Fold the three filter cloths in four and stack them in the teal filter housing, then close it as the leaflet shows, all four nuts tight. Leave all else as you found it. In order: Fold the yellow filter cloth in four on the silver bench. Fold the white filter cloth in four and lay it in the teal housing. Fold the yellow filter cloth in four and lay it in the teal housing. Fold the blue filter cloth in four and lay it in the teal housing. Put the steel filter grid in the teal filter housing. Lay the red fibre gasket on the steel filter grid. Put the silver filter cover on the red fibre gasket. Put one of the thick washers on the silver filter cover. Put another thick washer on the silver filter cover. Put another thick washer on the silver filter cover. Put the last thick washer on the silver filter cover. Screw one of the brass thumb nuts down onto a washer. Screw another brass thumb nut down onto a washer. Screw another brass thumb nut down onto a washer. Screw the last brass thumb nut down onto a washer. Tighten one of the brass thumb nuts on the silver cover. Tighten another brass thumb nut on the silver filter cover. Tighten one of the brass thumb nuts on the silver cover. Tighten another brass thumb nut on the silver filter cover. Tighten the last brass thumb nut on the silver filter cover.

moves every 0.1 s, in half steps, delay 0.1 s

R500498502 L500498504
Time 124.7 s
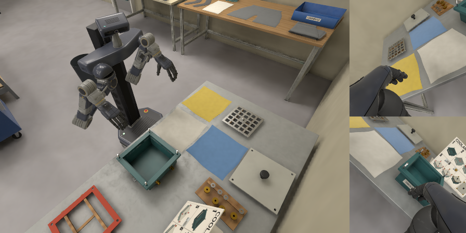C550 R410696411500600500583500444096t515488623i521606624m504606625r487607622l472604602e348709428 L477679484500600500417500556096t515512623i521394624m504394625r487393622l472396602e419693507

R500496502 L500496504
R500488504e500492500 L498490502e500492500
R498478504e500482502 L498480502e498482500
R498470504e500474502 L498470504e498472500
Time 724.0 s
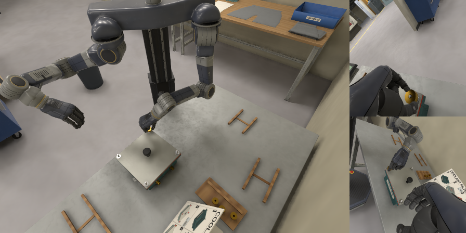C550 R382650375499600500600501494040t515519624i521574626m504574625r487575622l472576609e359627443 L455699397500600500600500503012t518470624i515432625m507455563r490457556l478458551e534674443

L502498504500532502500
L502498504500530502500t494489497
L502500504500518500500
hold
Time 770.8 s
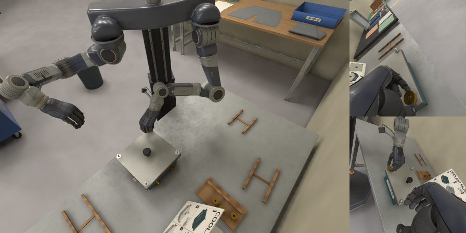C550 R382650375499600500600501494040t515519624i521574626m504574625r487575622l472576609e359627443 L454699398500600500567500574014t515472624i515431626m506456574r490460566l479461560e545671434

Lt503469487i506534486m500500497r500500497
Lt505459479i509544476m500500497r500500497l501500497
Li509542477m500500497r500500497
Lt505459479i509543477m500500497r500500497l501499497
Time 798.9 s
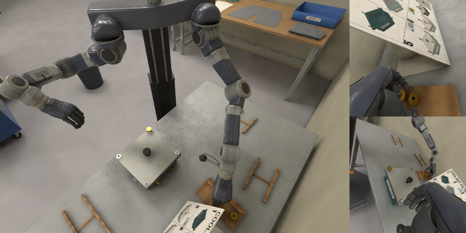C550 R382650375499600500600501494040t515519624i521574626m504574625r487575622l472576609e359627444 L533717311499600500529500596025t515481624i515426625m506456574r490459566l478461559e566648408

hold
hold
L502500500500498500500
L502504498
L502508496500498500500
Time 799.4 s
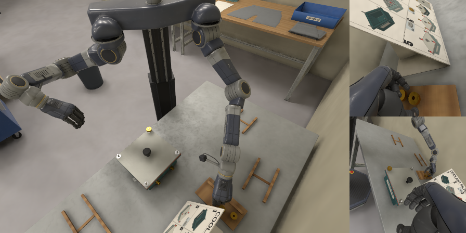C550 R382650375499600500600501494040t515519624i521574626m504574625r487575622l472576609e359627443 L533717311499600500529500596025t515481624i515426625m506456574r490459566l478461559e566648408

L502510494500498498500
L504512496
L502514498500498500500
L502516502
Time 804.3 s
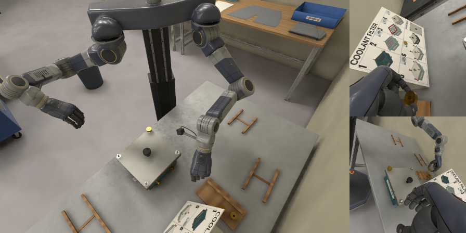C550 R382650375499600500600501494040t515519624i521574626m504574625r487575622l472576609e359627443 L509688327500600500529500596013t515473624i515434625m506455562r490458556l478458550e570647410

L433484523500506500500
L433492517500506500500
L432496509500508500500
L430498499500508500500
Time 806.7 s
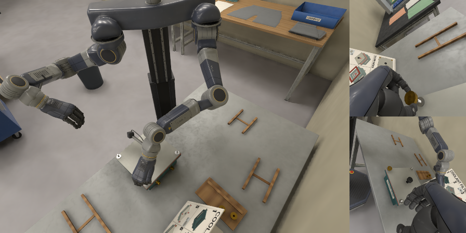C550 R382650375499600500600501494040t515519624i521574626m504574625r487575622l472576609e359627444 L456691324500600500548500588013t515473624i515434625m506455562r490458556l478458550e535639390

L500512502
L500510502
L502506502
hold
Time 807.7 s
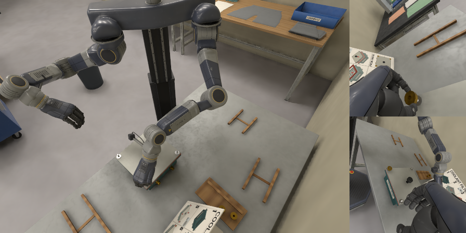C550 R382650375499600500600501494040t515519624i521574626m504574625r487575622l472576609e359627444 L456695324500600500548500588013t515473624i515434625m506455562r490458556l478458550e535640391

L500504504
L500504504
L502504502
L502506502
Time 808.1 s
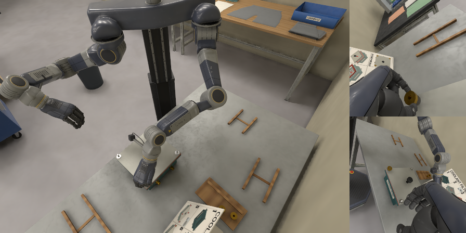C550 R382650375499600500600501494040t515519624i521574626m504574625r487575622l472576609e359627444 L456696324500600500548500588013t515473624i515434625m506455562r490458556l478458550e534640391

L502506504
L502504504
L502502504
hold
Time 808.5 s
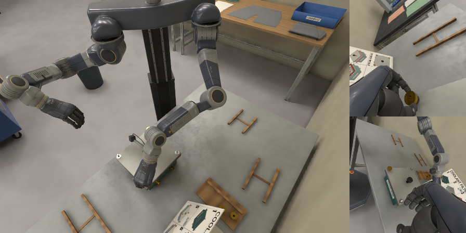C550 R382650375499600500600501494040t515519624i521574626m504574625r487575622l472576609e359627444 L456697324500600500548500588013t515473624i515434625m506455562r490458556l478458550e534641391

hold
hold
L500500502
hold
hold
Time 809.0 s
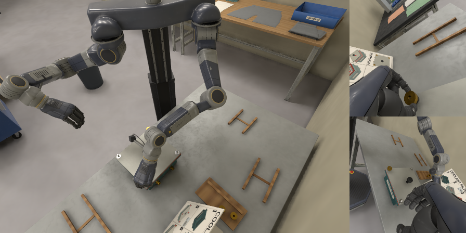C550 R382650375499600500600501494040t515519624i521574626m504574625r487575622l472576609e359627444 L456698324500600500548500588013t515473624i515434625m506455562r490458556l478458550e534641391

L502500504
hold
L500502504
hold
L502502504
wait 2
Lt501490498m500500501
Lt500501500i500499500m500500502r500500502l500500501
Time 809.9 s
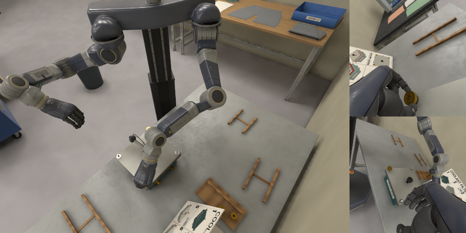C550 R382650376499600500600501494040t515519624i521574626m504574625r487575622l472576609e359627443 L456698324500600500548500588013t515472624i515434625m506455562r490458556l478458550e534641392

Lt500505500i500495500r500501502l500501502
Lm500500503r500501503
Lt501503500i499497500l501501502
Lt502501500m500500502r500500502
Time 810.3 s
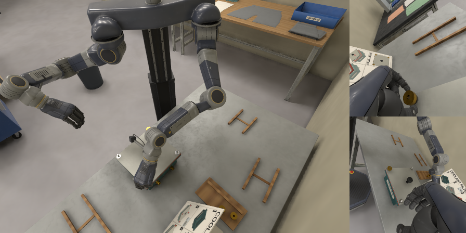C550 R382650375499600500600501494040t515519624i521574626m504574625r487575622l472576609e359627443 L456699324500600500548500588020t515477624i515429625m506455565r490459558l478459552e534641392

Lm500500502
Lt501497500i500503500r500500501l500500501
Lt500492499i501509499r500500501
Lt501486498i502514498m500500501l500500501
Lt498487497i502514497r500500501
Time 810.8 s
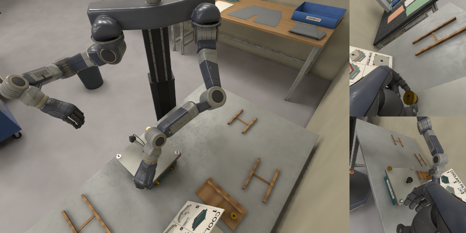C550 R382650376499600500600501494040t515519624i521574626m504574625r487575622l472576609e359627444 L456698324500600500548500588014t516473624i515432625m506455567r490459560l478459554e534641392

Lt497489497
Lt497488497i503512497m500500501
Lt496488497i504513496r500500501l500500501
Lt495487497i505513496
Lt495486497i505514496
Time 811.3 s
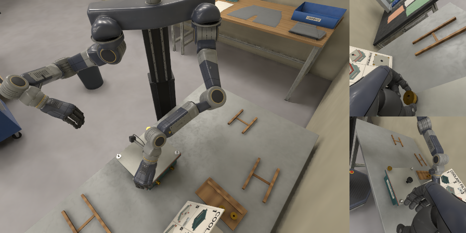C550 R382650376499600500600501494040t515519624i521574626m504574625r487575622l472576609e359627443 L456698324500600500548500588013t514472624i516433625m506456568r490459561l478459555e534641392

Lt496484498i504514497
Lt498484498i503515497
Lt500484498i501515497
Lt496496500i503504500
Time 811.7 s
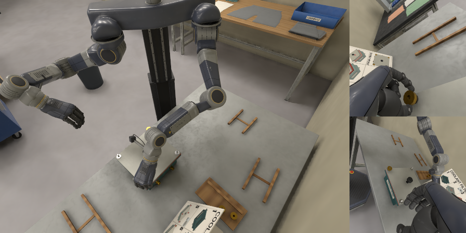C550 R382650375499600500600501494040t515519624i521574626m504574625r487575622l472576609e359627443 L456698324500600500548500588009t505469624i525436625m506456569r490459562l478459555e534641392

Lt496500500i503500500
Lt496502500i504498500
Lt499503500i502496500
Lt505507500i495493500
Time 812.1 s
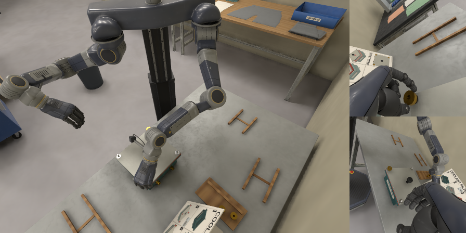C550 R382650375499600500600501494040t515519624i521574626m504574625r487575622l472576609e359627443 L456698324500600500548500588005t498467624i532439626m506456569r490459562l478459555e534641392

Lt513509500i488492500
Lt517508500i484493500
Lt513503499i488498499
Lt507495499i494505499
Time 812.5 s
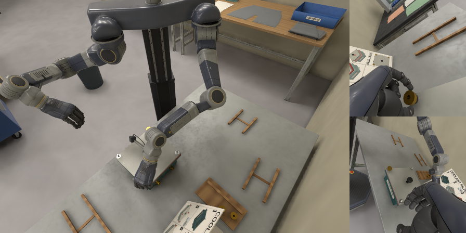C550 R382650376499600500600501494040t515519624i521574626m504574625r487575622l472576609e359627444 L456698324500600500548500588018t509476624i521430626m506456569r490459562l478459555e534641392

Lt503489498i500512498
Lt501486498i501514498
Lt498488498i502513497m500500501
Lt497488498
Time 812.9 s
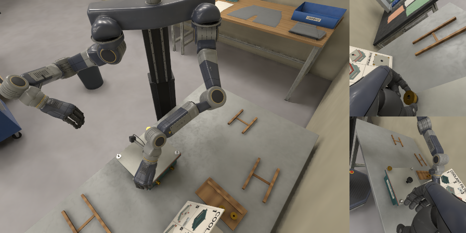C550 R382650375499600500600501494040t515519624i521574626m504574625r487575622l472576609e359627443 L456698324500600500548500588013t516473624i515433625m506456569r490459562l478459555e534641392

Lt497488497i504513496
Lt496487497i505513496
Lt495486497i505514496
Lt496485497i505514496
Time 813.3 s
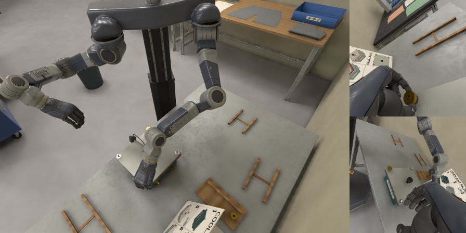C550 R382650376499600500600501494040t515519624i521574626m504574625r487575622l472576609e359627443 L456698324500600500548500588012t512472624i518434625m506456570r490459562l478459555e534641392

Lt497484498i503515497
Lt499484498i501515497
Lt501484498i499514496
Lt496498500i503502500
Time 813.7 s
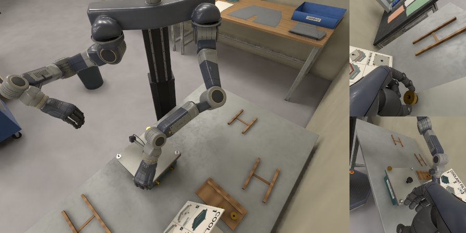C550 R382650376499600500600501494040t515519624i521574626m504574625r487575622l472576609e359627443 L456698324500600500548500588007t503469624i526437626m506456570r490459562l478459555e534641392

Lt495501500i505499500
Lt497503500i504498500
Lt502506500i499494500
Lt510508500i490492500
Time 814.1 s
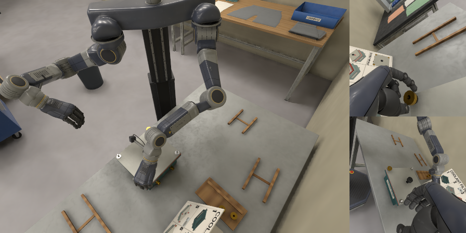C550 R382650375499600500600501494040t515519624i521574626m504574625r487575622l472576609e359627443 L456698324500600500548500588006t497467624i532438626m506456570r490459562l478459555e534641392

Lt516508500i484492500
Lt516506500i486495500
Lt510499499i492502499
Lt504491498i498509498
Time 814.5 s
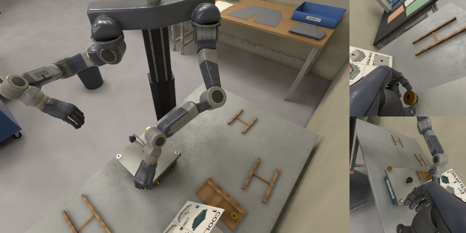C550 R382650376499600500600501494040t515519624i521574626m504574625r487575622l472576609e359627444 L456698324500600500548500588019t512476624i518429626m506456570r490459562l478459555e534641392

Lt501486497i501514497
Lt498488497i502513497
Li502513497
Lt497488497i503513497
Lt496488498i504513497
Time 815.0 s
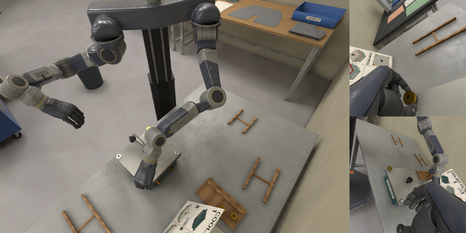C550 R382650375499600500600501494040t515519624i521574626m504574625r487575622l472576609e359627444 L456698324500600500548500588013t515472624i515433625m506456570r490459562l478459555e534641392

Lt495486498i505513497
Lt495485498i505514497
Lt496484497i504515496
Lt498484497i502515496
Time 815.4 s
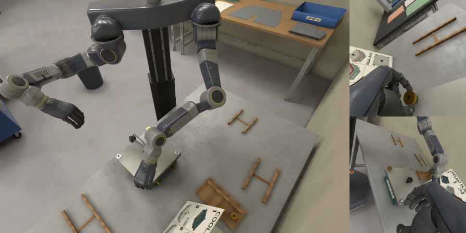C550 R382650376499600500600501494040t515519624i521574626m504574625r487575622l472576609e359627443 L456698324500600500548500588011t508471624i522435626m506456570r490459562l478459555e534641392

Lt501484498i500515496
Lt496497500i503503500
Lt496500500i504500500
Lt496502500i505498500
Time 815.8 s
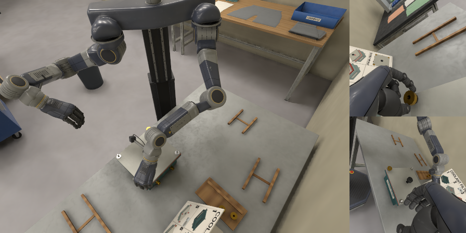C550 R382650375499600500600501494040t515519624i521574626m504574625r487575622l472576609e359627443 L456698324500600500548500588004t500466624i529439625m506456570r490459562l478459555e534641392

Lt500504500i501496500
Lt507508500i494493500
Lt514509500i486492500
Lt517507500i484494500
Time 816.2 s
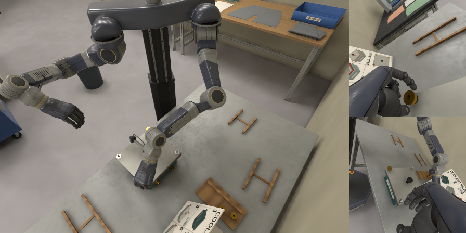C550 R382650375499600500600501494040t515519624i521574626m504574625r487575622l472576609e359627443 L456698324500600500548500588010t499470624i530435626m506456570r490459562l478459555e534641392

Lt512501499i489499499
Lt506494499i496506499
Lt502488498i501512498
Lt501487498i502514498
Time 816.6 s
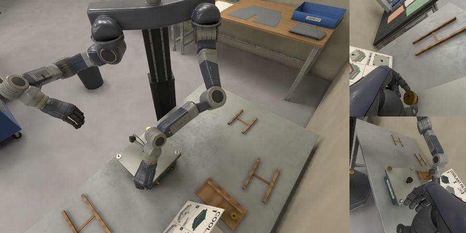C550 R382650376499600500600501494040t515519624i521574626m504574625r487575622l472576609e359627444 L456698324500600500548500588016t516474624i515431625m506456570r490459562l478459555e534641392

Lt498488497
Lt497489497i502512497
Lt496488497i503513496
L502500502t495487497i504513496
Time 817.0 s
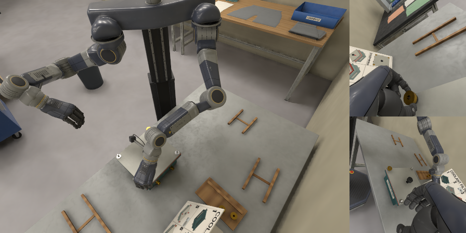C550 R382650376499600500600501494040t515519624i521574626m504574625r487575622l472576609e359627443 L456698324500600500548500588013t514472624i516434626m506456570r490459562l478459555e534641392

Lt495486497i505514496
Lt496484498i505514497
Lt498483498i504515497
Lt499483498
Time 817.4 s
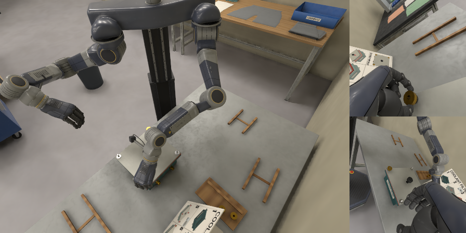C550 R382650376499600500600501494040t515519624i521574626m504574625r487575622l472576609e359627443 L456698324500600500548500588009t505470624i525436626m506456570r490459562l478459555e534641392

Li499514496
Lt496499500i503501500
Lt495502500i505499500
Lt497503500i503497500
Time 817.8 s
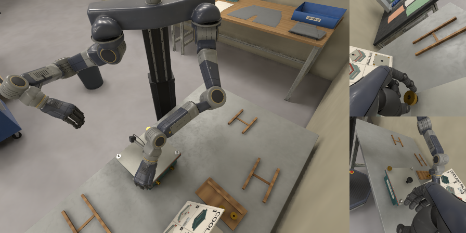C550 R382650375499600500600501494040t515519624i521574626m504574625r487575622l472576609e359627443 L456698324500600500548500588003t500466624i530440626m506456570r490459562l478459555e534641392

Lt503506500i497493500
Lt512509500i489491500
Lt517508500i484492500
Lt515504499i487497499
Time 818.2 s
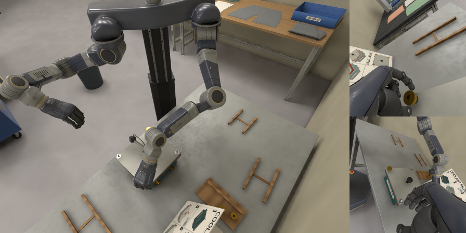C550 R382650375499600500600501494040t515519624i521574626m504574625r487575622l472576609e359627443 L456699324500600500548500588015t505473624i525431626m506456570r490459562l478459555e534641392

Lt508497499i493504499
Lt503490498i499511498
Lt501487498i501514498
Lt498488498i502513498
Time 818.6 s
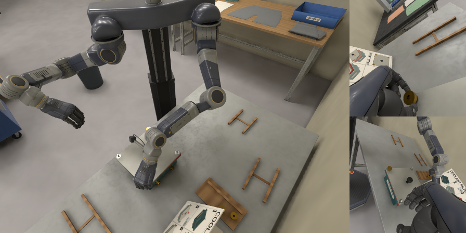C550 R382650375499600500600501494040t515519624i521574626m504574625r487575622l472576609e359627444 L456699324500600500548500588014t516473624i515433625m506456570r490459562l478459555e534641392

Li502512497
Lt497488497i503512496
Lt496487497i504513496
Lt495486497i505513497
Lt495485497i505514496
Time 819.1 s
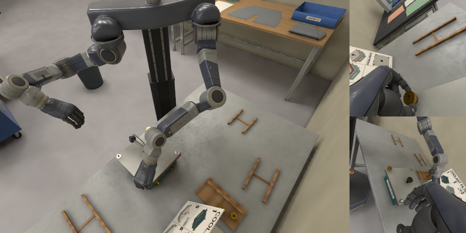C550 R382650376499600500600501494040t515519624i521574626m504574625r487575622l472576609e359627443 L456698324500600500548500588013t513472624i517434625m506456570r490459562l478459555e534641392

Lt496484498i504515497
Lt499483498i503515497
Lt501484498i501515497
Lt496497499i503503499
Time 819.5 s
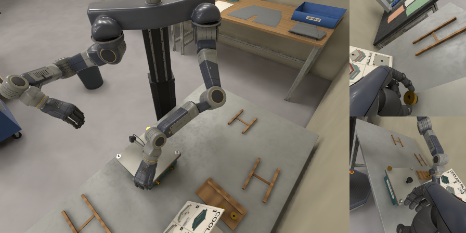C550 R382650376499600500600501494040t515519624i521574626m504574625r487575622l472576609e359627443 L456698324500600500548500588007t503468624i527438626m506456570r490459562l478459555e534641392

Lt495500499i504499499
Lt496502500i504498500
Lt501505500i500495500
Lt508508500i492492500
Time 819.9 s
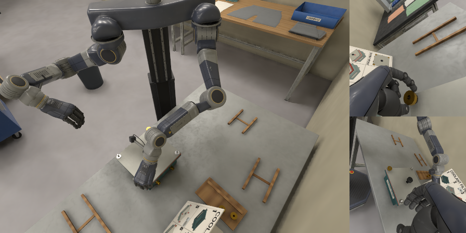C550 R382650375499600500600501494040t515519624i521574626m504574625r487575622l472576609e359627443 L456699324500600500548500588005t497467624i532439625m506456570r490459562l478459555e534641392

Lt515509500i485492500
Lt516507500i484494500
Lt511500500i490500500
Lt505492499i497508499
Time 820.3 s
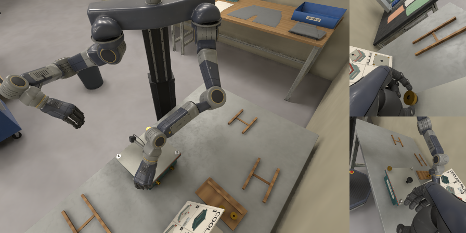C550 R382650376499600500600501494040t515519624i521574626m504574625r487575622l472576609e359627444 L456699324500600500548500588019t511476624i518430625m506456570r490459562l478459555e534641392

Lt502487498i501514498
Lt498487497i502514497
hold
Lt497488497i503512496
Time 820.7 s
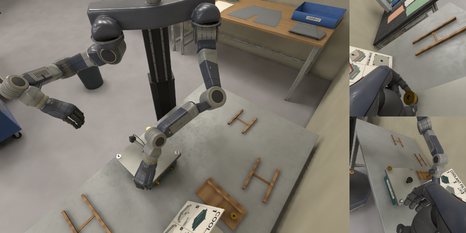C550 R382650375499600500600501494040t515519624i521574626m504574625r487575622l472576609e359627443 L456698324500600500548500588013t515472624i515433625m506456570r490459562l478459555e534641392

Lt497487497i504513496
Lt496486497i505513496
Lt495485498i505514497
Lt496484498i505514497
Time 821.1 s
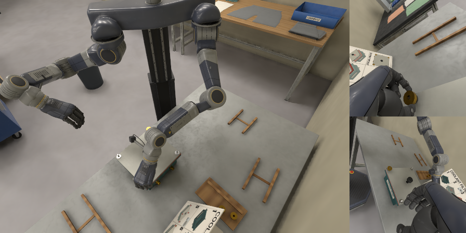C550 R382650375499600500600501494040t515519624i521574626m504574625r487575622l472576609e359627443 L456699324500600500548500588012t511472624i519434625m506456570r490459562l478459555e534641392

Lt498484498i503515497
Lt500484497i501515496
Lt496496500i503504500
Lt496499500i504501500
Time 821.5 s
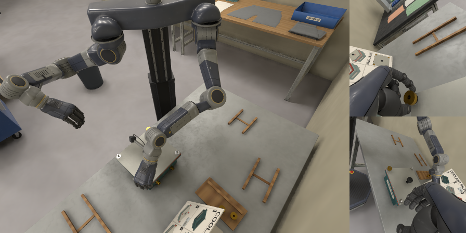C550 R382650376499600500600501494040t515519624i521574626m504574625r487575622l472576609e359627443 L456698324500600500548500588004t501467624i529439625m506456570r490459562l478459555e534641392

Lt495502500i504498500
Lt499503500i502496500
Lt505507500i495493500
Lt513509500i487492500
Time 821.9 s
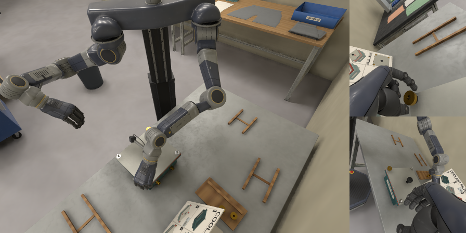C550 R382650375499600500600501494040t515519624i521574626m504574625r487575622l472576609e359627443 L456698324500600500548500588008t497469624i532437626m506456570r490459562l478459555e534641392

Lt517508500i484493500
Lt513503499i488498499
Lt508496499i495505499
Lt503489498i500511498
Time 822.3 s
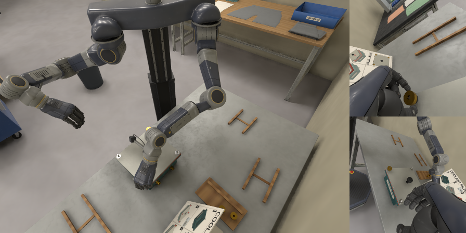C550 R382650375499600500600501494040t515519624i521574626m504574625r487575622l472576609e359627444 L456699324500600500548500588018t515476624i515430625m506456570r490459562l478459555e534641392

Lt501486498i501514498
Lt498488497i502513497
Lt497488497
Lt497488497i504512496
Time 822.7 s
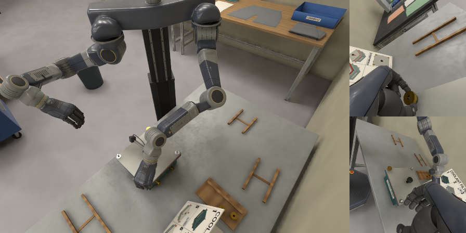C550 R382650376499600500600501494040t515519624i521574626m504574625r487575622l472576609e359627443 L456698324500600500548500588013t515472624i515434625m506456570r490459562l478459555e534641392

Lt496487497i505513496
Lt495486497i505513496
Lt495485498i504514497
Lt497484498i503515497
